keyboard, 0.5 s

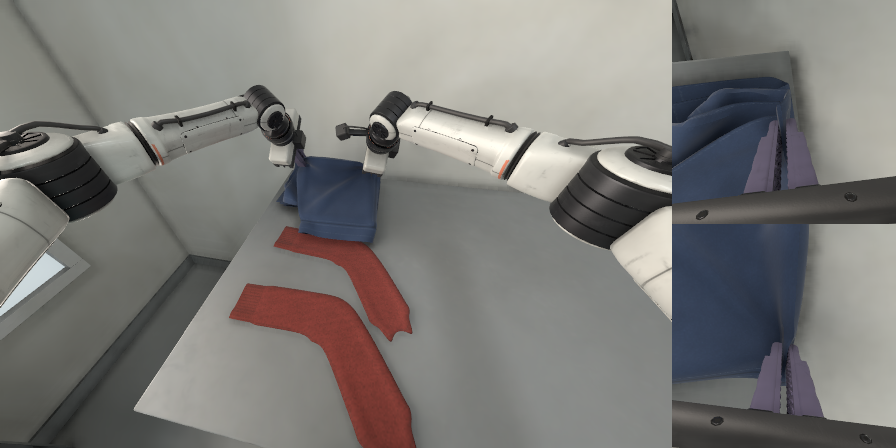R 93 321 589, -2 74 67, 20 -66 73, 7. L -103 322 626, 13 75 66, 14 -67 73, 7. Base. Head 6 43. Camera 440, 0 68 73, 100 0 0

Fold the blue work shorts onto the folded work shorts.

R> d6 f25 w32 j1 L> d7 f25 w33 x3
